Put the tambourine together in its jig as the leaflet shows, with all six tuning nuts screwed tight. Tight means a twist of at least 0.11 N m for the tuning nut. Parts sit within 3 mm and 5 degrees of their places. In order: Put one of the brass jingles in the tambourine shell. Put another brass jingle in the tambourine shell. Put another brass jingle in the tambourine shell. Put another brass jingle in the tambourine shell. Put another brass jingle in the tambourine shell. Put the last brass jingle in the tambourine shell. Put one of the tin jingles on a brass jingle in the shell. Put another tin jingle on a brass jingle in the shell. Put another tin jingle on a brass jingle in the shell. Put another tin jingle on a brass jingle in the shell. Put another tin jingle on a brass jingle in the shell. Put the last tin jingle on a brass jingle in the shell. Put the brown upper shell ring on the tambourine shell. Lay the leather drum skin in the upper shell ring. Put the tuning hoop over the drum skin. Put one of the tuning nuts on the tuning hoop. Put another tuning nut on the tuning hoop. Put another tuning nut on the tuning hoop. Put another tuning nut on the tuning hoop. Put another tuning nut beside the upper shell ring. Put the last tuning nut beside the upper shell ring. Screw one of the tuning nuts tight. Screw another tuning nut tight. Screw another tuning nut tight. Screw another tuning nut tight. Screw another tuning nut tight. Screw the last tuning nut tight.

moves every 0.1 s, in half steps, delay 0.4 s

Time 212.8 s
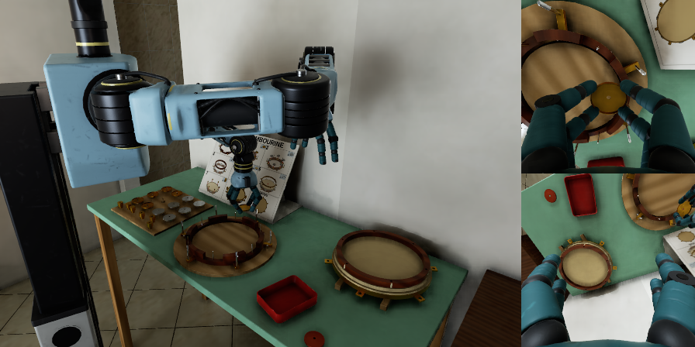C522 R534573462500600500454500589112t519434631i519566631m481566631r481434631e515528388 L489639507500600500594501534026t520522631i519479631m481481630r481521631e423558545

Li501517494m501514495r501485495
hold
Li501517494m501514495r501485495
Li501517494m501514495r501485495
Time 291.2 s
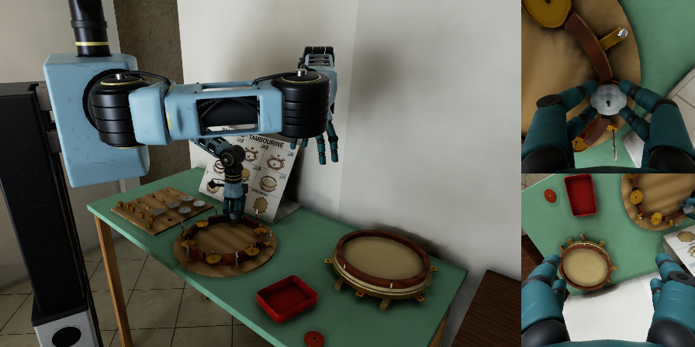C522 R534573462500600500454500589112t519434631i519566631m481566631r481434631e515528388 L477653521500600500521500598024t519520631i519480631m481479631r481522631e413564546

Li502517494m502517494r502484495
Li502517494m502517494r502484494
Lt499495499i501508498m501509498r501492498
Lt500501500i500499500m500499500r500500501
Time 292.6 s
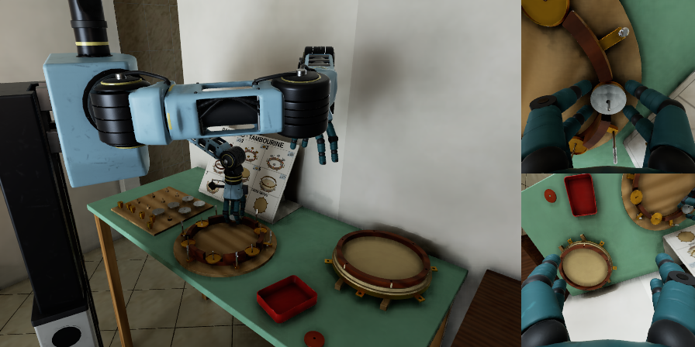C522 R534573462500600500454500589112t519434631i519566631m481566631r481434631e515528388 L477654521500600500521500598040t519528631i519472631m481471631r481529631e413564546

L424422527501526502500
L395448540501532502500
L374474548498534501500
L363490553498534501500
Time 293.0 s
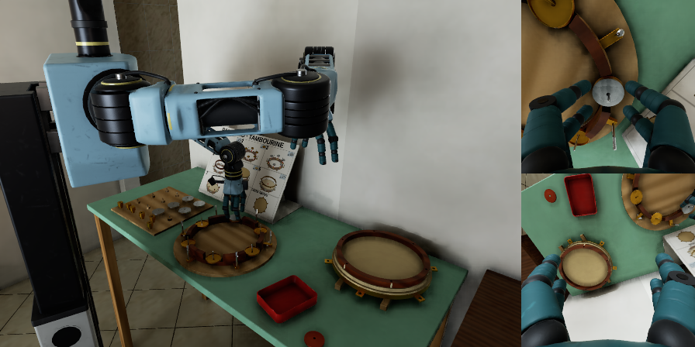C522 R534573462500600500454500589112t519434631i519566631m481566631r481434631e515528388 L477648521501600500522500598040t518528631i519472631m481471631r481528631e412562548

L359498553499534503500
L359500553501534502500
L362504552501534502500
L366514550501534502500
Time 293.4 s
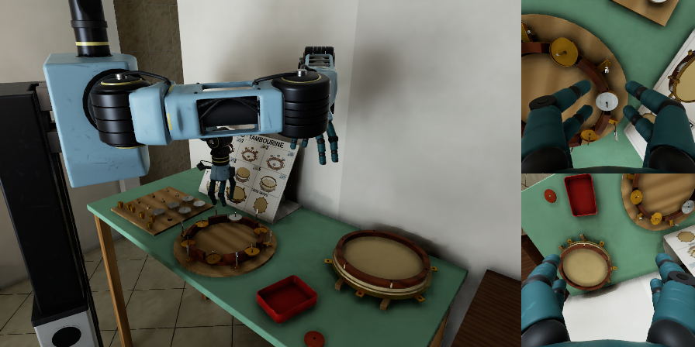C522 R534573462500600500454500589112t519434631i519566631m481566631r481434631e515528388 L464638526501600500536499593040t518528631i519472631m481471631r481528631e399554554

L387536542501532502500
L421566529499528503500
L456572515498522501500
L480554505
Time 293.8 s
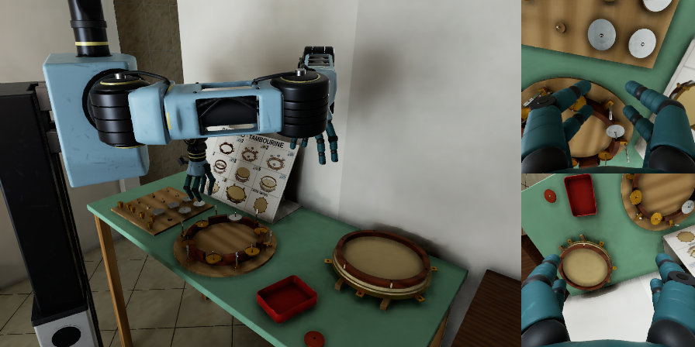C522 R534573462500600500454500589112t519434631i519566631m481566631r481434631e515528388 L441638536501600500554499584040t518528631i519472631m481471631r481528631e375543555

hold
hold
L498502496502500499500
hold
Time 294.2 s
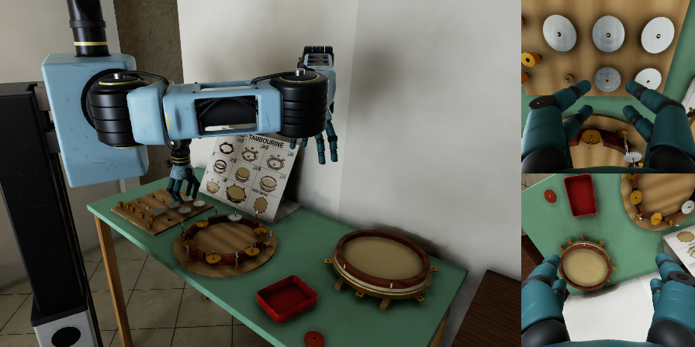C522 R534572462500600500454500589112t519434631i519566631m481566631r481434631e515528388 L429646540500600500565500576040t518528631i519472631m481471631r481528631e371542554

hold
hold
L501514497
L501530497
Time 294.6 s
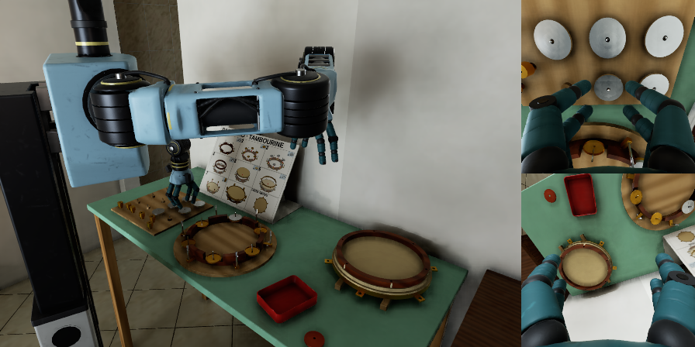C522 R534573462500600500454500589112t519434631i519566631m481566631r481434631e515528388 L428650541500600499567500574040t518528631i519472631m481471631r481528631e372544554

L499544498
L499546498
L499534498
hold
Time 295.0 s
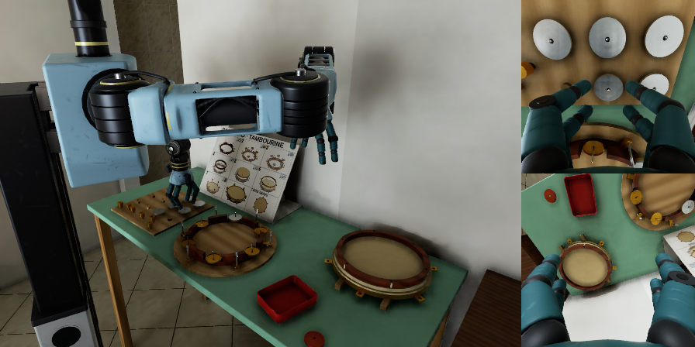C522 R534573462500600500454500589112t519434631i519566631m481566631r481434631e515528388 L428650541500600500567500574040t518528631i519472631m481471631r481528631e372544554

hold
hold
hold
Lt500495500i500506500m500505500r500495500
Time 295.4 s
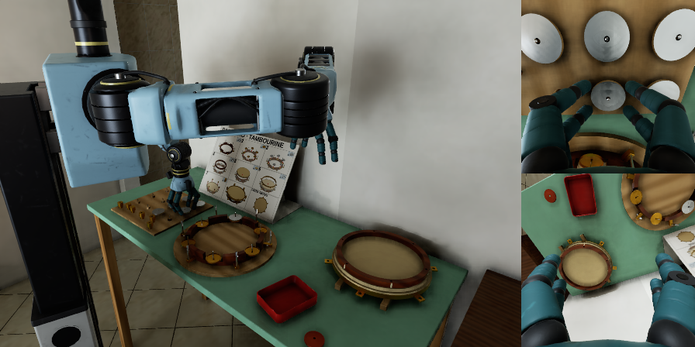C522 R534573462500600500454500589112t519434631i519566631m481566631r481434631e515528388 L428657541500600500567500574040t518528631i519472631m481471631r481528631e375548554

hold
Lt500495500m500505500r500495500
Lt500495500i500506500m500506500r500495500
Lt500495500i500506500m500506500r500495500
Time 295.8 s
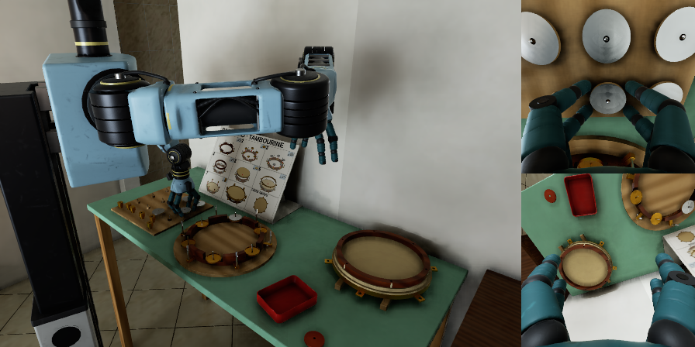C522 R534573462500600500454500589112t519434631i519566631m481566631r481434631e515528388 L428658541500600500567500574040t518528631i519472631m481472631r481528631e376548554

Lt500499500i500502500m500501500r500499500
Lt500496499i500507498m500507498r500493498
Lt500492497i500513495m500513495r500487495
L498496496t500489496i500518493m500518494r500482494
L498476496m500516494
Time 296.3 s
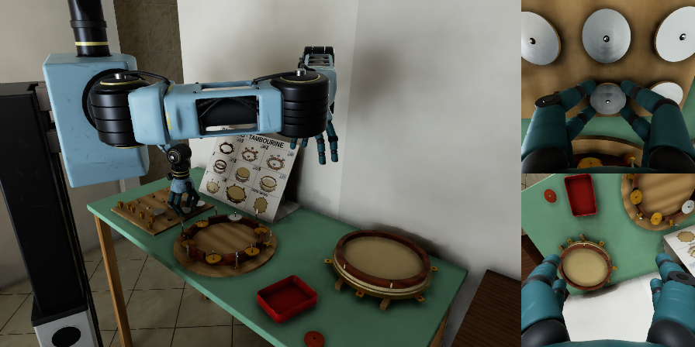C522 R534573462500600500454500589112t519434631i519566631m481566631r481434631e515528388 L428658541500600500567500574027t518522632i519478632m481477632r481523632e376548554

L498450496m500513495
L503416496500506500500t500494498m500511496
L512394492500512500500m500508497
L541400475500518500500
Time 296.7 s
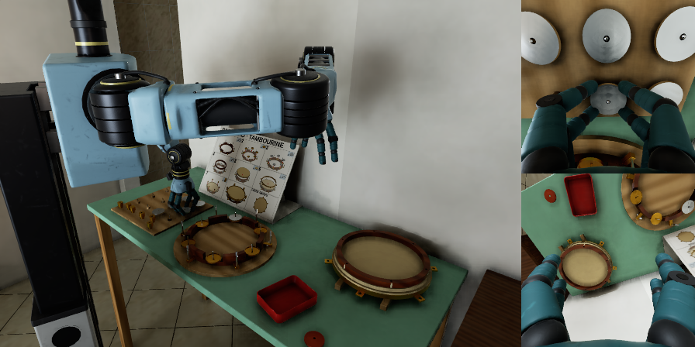C522 R534573462500600500454500589112t519434631i519566631m481566631r481434631e515528388 L428657541500600500567500574022t519519630i519480631m481482630r481521631e376548554

L574424456501520502500e537502511
L602454440501522502500
L620476432501524502500
L627490427500524500500
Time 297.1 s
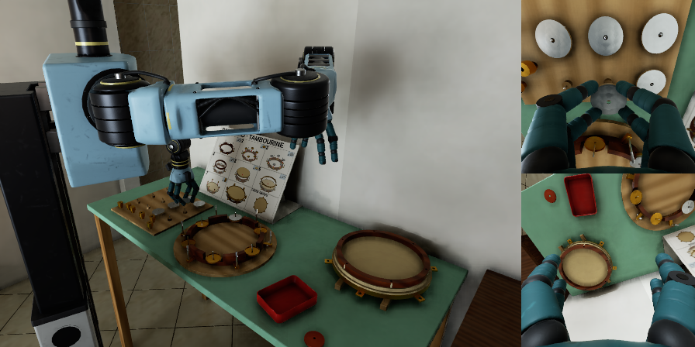C522 R534573462500600500454500589112t519434631i519566631m481566631r481434631e515528388 L429645540500600500569500572019t519516629i519481631m481484629r481521631e372543554

L629494426500524500500
L628496424500524500500
L628496424500524500500
L628496424501524497500
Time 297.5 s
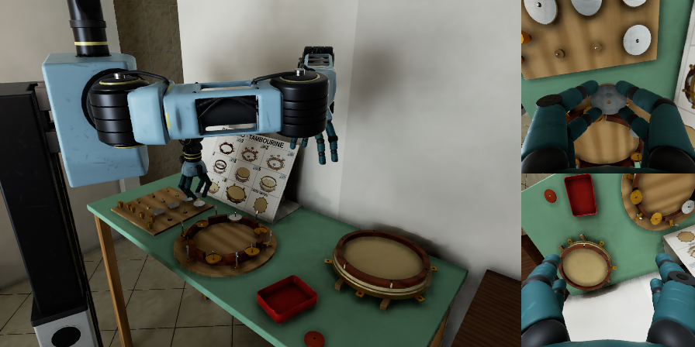C522 R534573462500600500454500589112t519434631i519566631m481566631r481434631e515528388 L444638532500600500577500564019t519516629i519481631m481484629r481521631e379545556

L628498424501524497500e630532457
L628498424501524497500m500507498r500484494
L628498424501524497500
L628500424501524497500
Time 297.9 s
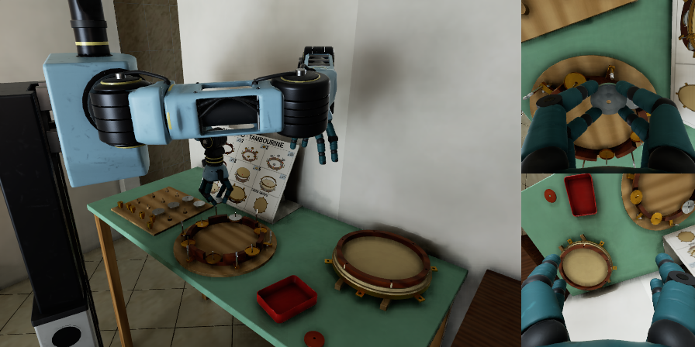C522 R534573462500600500454500589112t519434631i519566631m481566631r481434631e515528388 L464638521499600500585501553019t519516629i519481631m481484629r481521631e399554554

L622506427501524497500
L596532442499520498500
L567556459501516497500
L534554478
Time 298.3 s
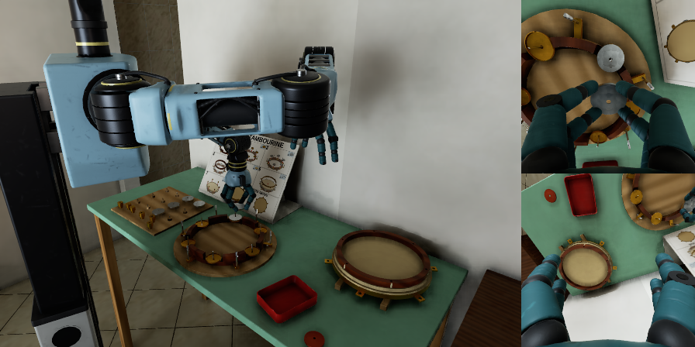C522 R534573462500600500454500589112t519434631i519566631m481566631r481434631e515528388 L484638510499600500591501542019t519516629i519481631m481484629r481521631e419559547

L513538491
hold
hold
hold
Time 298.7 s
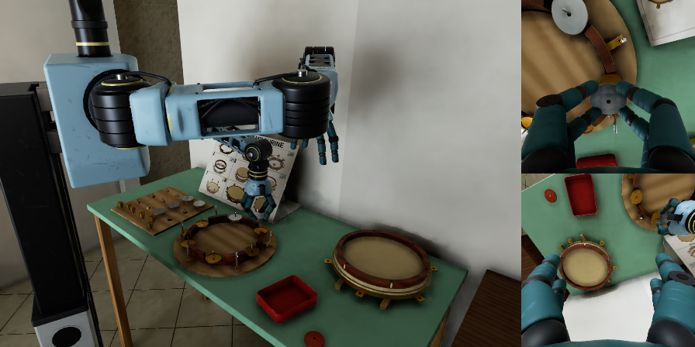C522 R534573461500600500454500589112t519434631i519566631m481566631r481434631e515528388 L499643501499600500595501532019t519516629i519481631m481484629r481521631e434562535

Lt499497499i501516494m501506498r501483494
hold
hold
L498498501
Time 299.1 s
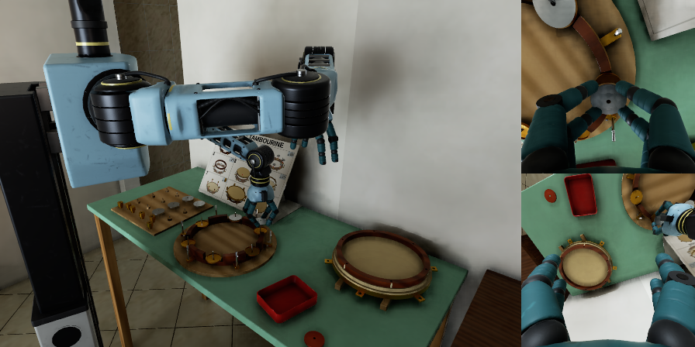C522 R534573462500600500454500589112t519434631i519566631m481566631r481434631e515528388 L500647500500600500595500531019t519516629i519481631m481484629r481521631e436564531

L496498502
hold
Li501516494m501509498r501483494
hold
hold
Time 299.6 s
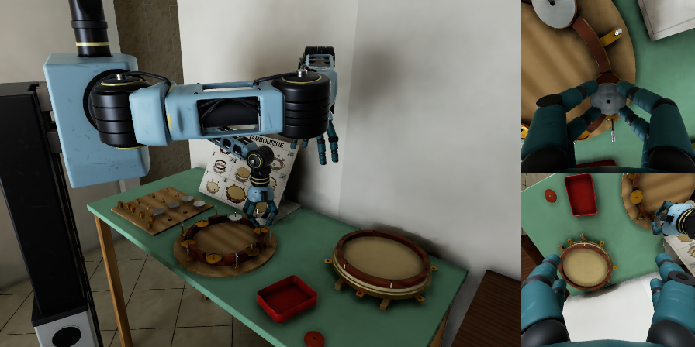C522 R534573462500600500454500589112t519434631i519566631m481566631r481434631e515528388 L500647500500600501595500531020t519517629i519481631m481483630r481521631e435564532

Lt499494499i501516494m501511497r501483494
L498502501i501516493m501511496r501483493
L498506501i501516494m501512496r501483494
L497510499i501516494m501512496r501483494
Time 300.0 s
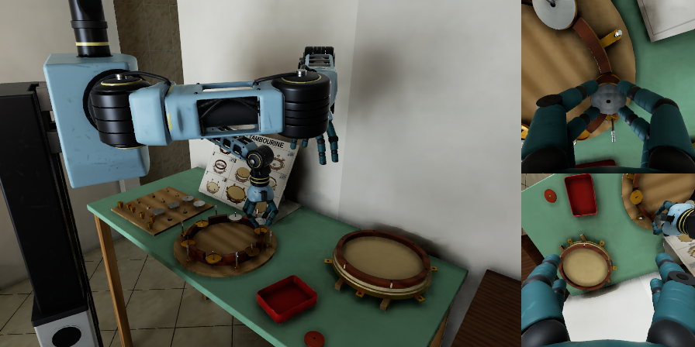C522 R534573462500600500454500589112t519434631i519566631m481566631r481434631e515528388 L500647501500600500595500531022t519519630i519481631m481481630r481521631e435564532

L497512499i501516494m501512496r501483493
L497514499i501516494m501512496r501483493
L497514499i501516494m501512496r501483493
L497514499i501516494m501512496r501483494
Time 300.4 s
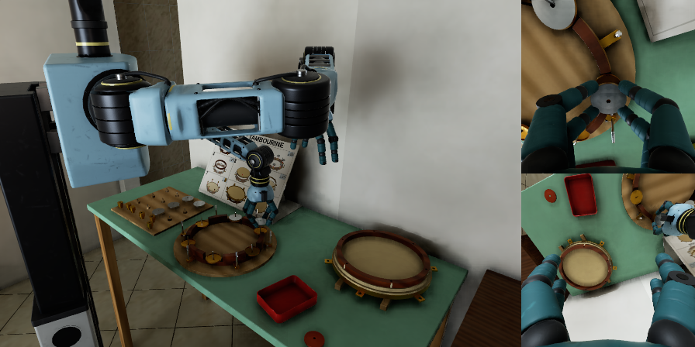C522 R534573462500600500454500589112t519434631i519566631m481566631r481434631e515528388 L500647501500600501595500531023t519520630i519481631m481480631r481521631e435564532

L497514499i501516494m501512496r501483494
L497514499i501516494m502512496r501483494
L497516499i502516494m502512496r502483493
L497516499i502516494m502512496r502483493
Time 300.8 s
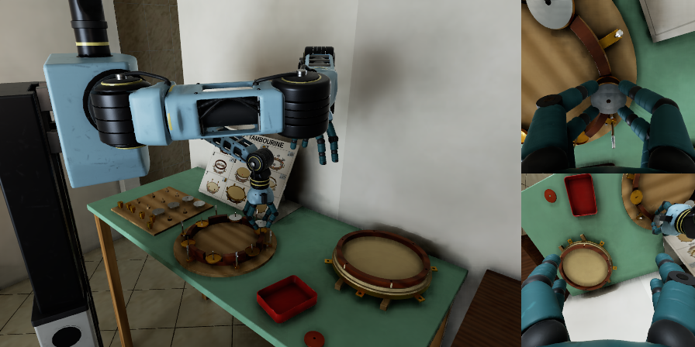C522 R534573462500600500454500589112t519434631i519566631m481566631r481434631e515528388 L500649501500600500595500531023t519520630i519481631m481480631r481521631e435565531

L498516501i502516494m502512496r502483493
L497512499i502516494m502512496r502483494
Li502516494m502512496r502483494
Li502516494m502512496r502483494
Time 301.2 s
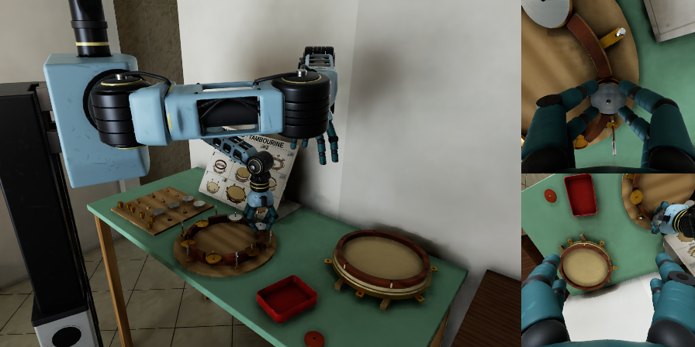C522 R534573462500600500454500589112t519434631i519566631m481566631r481434631e515528388 L500652501500600500595500531023t519520631i519481631m481481631r481521631e436566530

Li502516494m502512496r502483493
Li502516494m502512496r502483493
Li502516494m502512496r502483493
Li502516494m502512496r502483494
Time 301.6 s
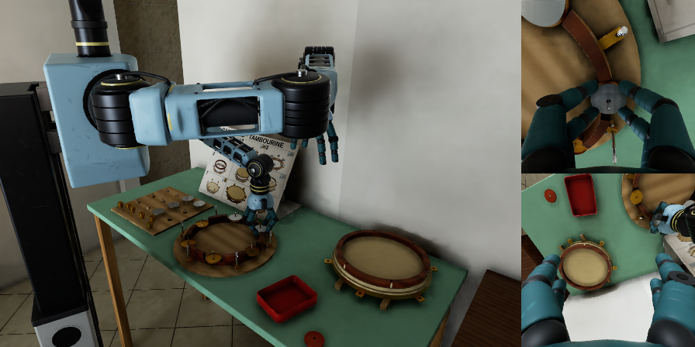C522 R534573462500600500454500589112t519434631i519566631m481566631r481434631e515528388 L500654501500600500595500531023t519520631i519481631m481480631r481521631e436567529

Lt499496499i501508497m501506498r501491497
Lt500501500i500501500m500500501r500500501
Lt500502500i500498500m500498500r500502500
Lt500504500i500496500m500496500r500504500
Lt500506500i500493500m500493499r500506499
Lt499507500i500492500m500493499r500506499
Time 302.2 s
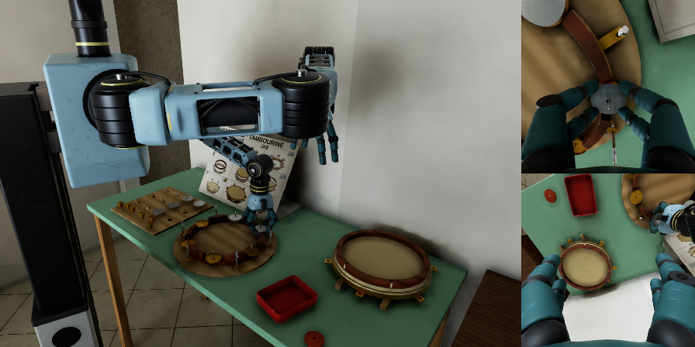C522 R534573462500600500454500589112t519434631i519566631m481566631r481434631e515528388 L500654501500600500595500531023t519520631i519481631m481480631r481521631e436567529

Lt499505500i500494500m500495500r500505500
Lt499502500i500498500m500498500r500501500
L497478499
L498442501t500499500
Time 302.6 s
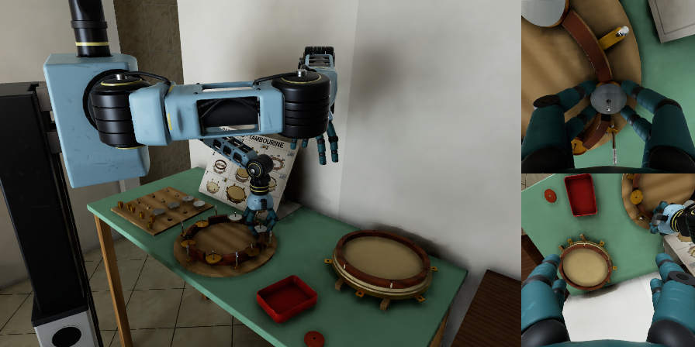C522 R534573462500600500454500589112t519434631i519566631m481566631r481434631e515528388 L500654501500600501595500531031t519524631i519476631m481476631r481525631e436567529

L486414512
L461406533
L430424558
L406452581
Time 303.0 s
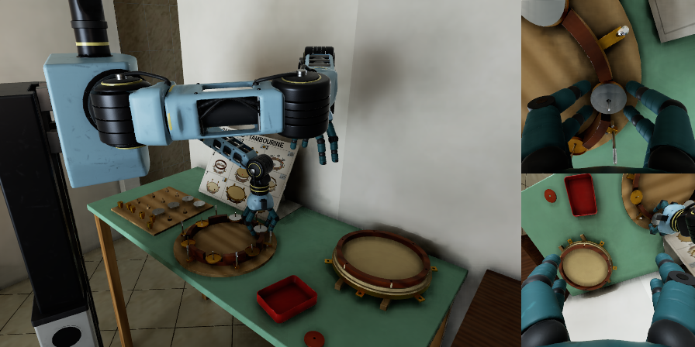C522 R534573462500600500454500589112t519434631i519566631m481566631r481434631e515528388 L500654501500600501595500531041t518529631i519471631m481472631r481529631e436567529

L390476593
L384490599
L381496601
L381498601
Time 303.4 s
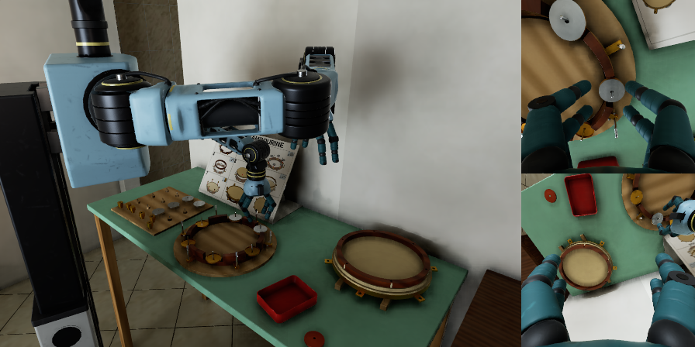C522 R534573461500600500454500589112t519434631i519566631m481566631r481434631e515528388 L496641504501600501595499531040t518528631i519472631m481472631r481528631e431561538

L381500601499500503500
L381500601
L381500601
L381500601
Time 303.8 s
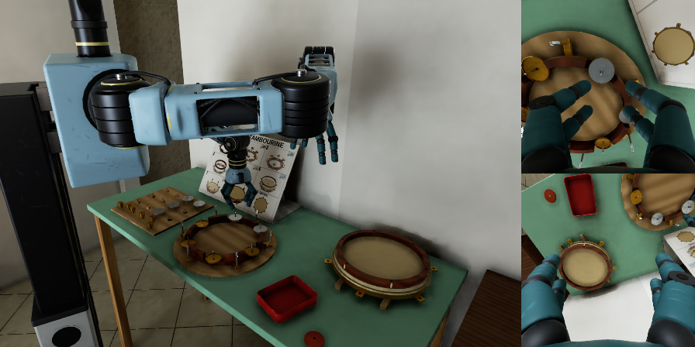C522 R534573462500600500454500589112t519434631i519566631m481566631r481434631e515528388 L479638519501600501595499531040t518528631i519472631m481472631r481528631e414557550

L383502602
L384510599
L403532583
L430564558
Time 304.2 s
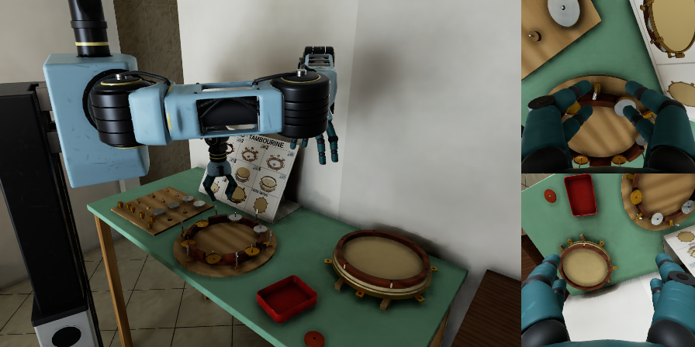C522 R534573462500600500454500589112t519434631i519566631m481566631r481434631e515528388 L461638535501600500595499531040t518528631i519472631m481472631r481528631e395551555

L460572531e508514498
L482556513
hold
L497508499
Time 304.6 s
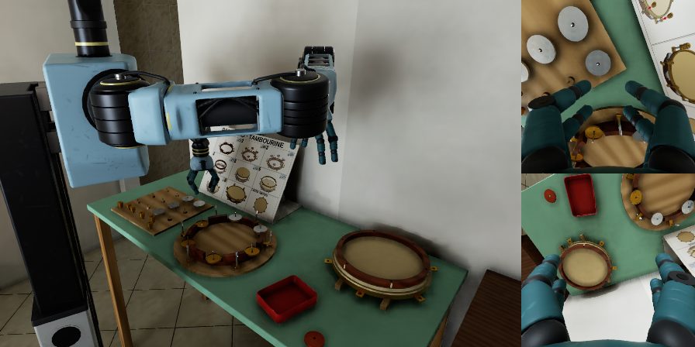C522 R534573462500600500454500589112t519434631i519566631m481566631r481434631e515528388 L444640550500600500595500531040t518528631i519472631m481472631r481528631e379545556

hold
hold
hold
hold
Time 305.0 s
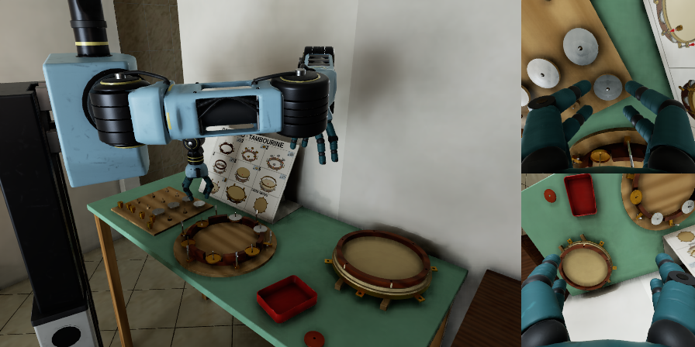C522 R534573462500600500454500589112t519434631i519566631m481566631r481434631e515528388 L439649554500600500595500531040t518528631i519472631m481472631r481528631e380546556

hold
L501498497
hold
L500498496
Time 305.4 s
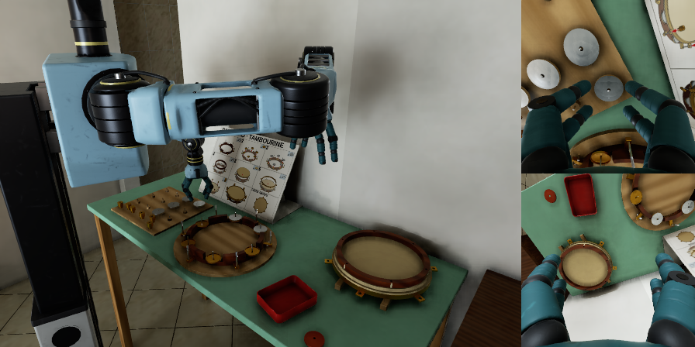C522 R534573462500600500454500589112t519434631i519566631m481566631r481434631e515528388 L439650554500600500595500531040t518528631i519472631m481472631r481528631e380546556

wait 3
L501514497
L501530497
L499544498
L499546498
L498534496
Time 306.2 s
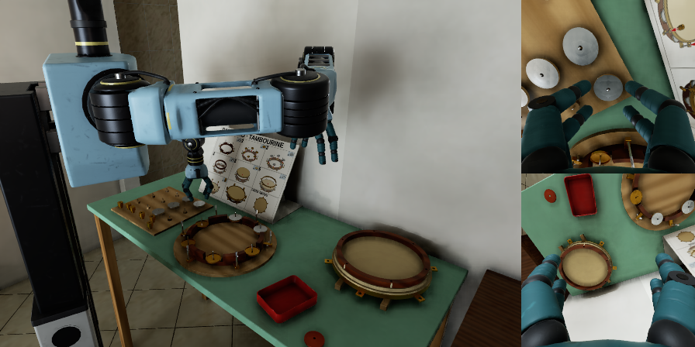C522 R534573462500600500454500589112t519434631i519566631m481566631r481434631e515528388 L439650554500600500595500531040t518528631i519472631m481472631r481528631e380546556

L498520496
hold
hold
hold
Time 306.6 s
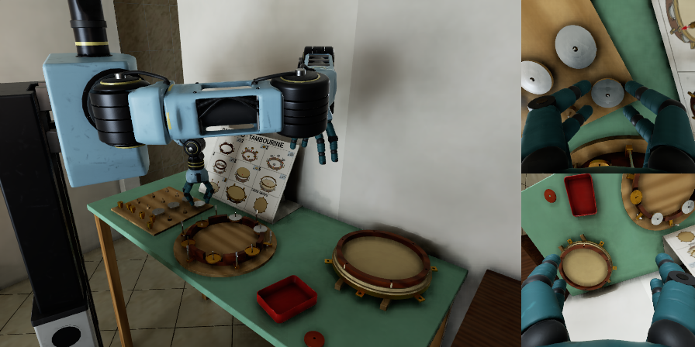C522 R534573462500600500454500589112t519434631i519566631m481566631r481434631e515528388 L440655554500600500595500531040t518528631i519472631m481472631r481528631e382549555

hold
Lt500496500i500505500m500504500r500496500
hold
Lt500496500m500504500
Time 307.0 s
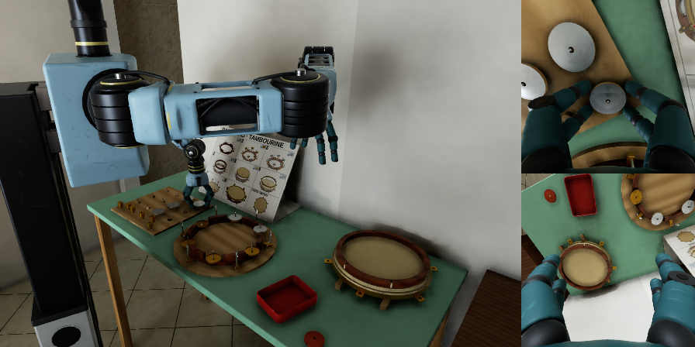C522 R534573462500600500454500589112t519434631i519566631m481566631r481434631e515528388 L439658554500600500595500531040t518528631i519472631m481472631r481528631e383550555

Lt500496500i500505500m500504500r500496500
Lt500496500i500504500m500504500r500496500
Lt500496500i500504500m500504500
Lt500499500i500502500m500502500r500498500
Lt500496499i500509498m500508498r500492498
Lt500492497i500515495m500514496r500486496
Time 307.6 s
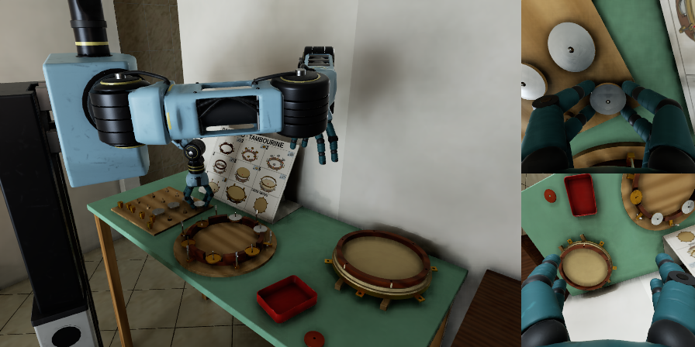C522 R534573462500600500454500589112t519434631i519566631m481566631r481434631e515528388 L439658554500600500595500531031t518524631i519477631m481476631r481524631e383550555

Lt500490497i500517494m500516495r500484495
L499486498t500491497i500515494
L499464498t500493498m500511496r500484495
L500432496r500484494
